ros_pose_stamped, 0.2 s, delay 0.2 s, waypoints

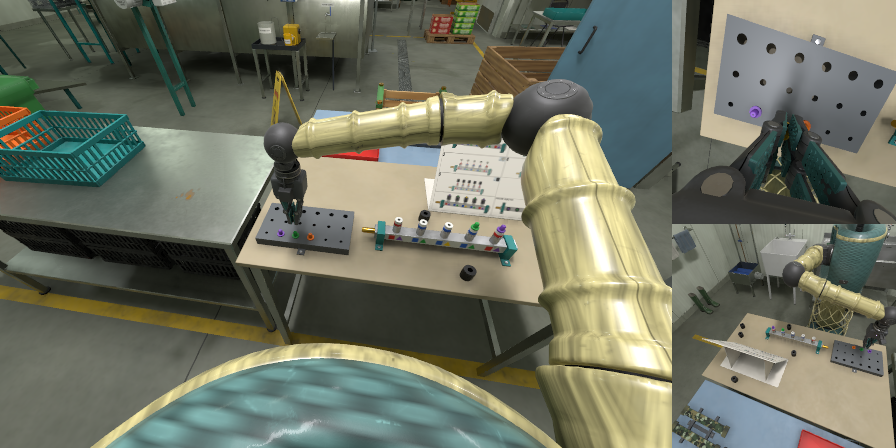R 621 208 88, 0 1 -100, 0 -100 -1, 6. Base. Camera 128 12 619, 66 10 -74, 15 -99 0
pose: {position: {x: 0.6211, y: 0.2082, z: 0.0880}, orientation: {x: -1.000, y: 0.001, z: -0.001, w: 0.007}}
gripper: {position: 0.0061}
base: {forward: 0.0000, left: 0.0000, turn_left: 0.000}

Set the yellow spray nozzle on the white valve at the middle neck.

pose: {position: {x: 0.6304, y: 0.1098, z: 0.1022}, orientation: {x: -1.000, y: 0.000, z: 0.000, w: 0.000}}
gripper: {position: 0.0000}
base: {forward: 0.0001, left: 0.0000, turn_left: 0.000}
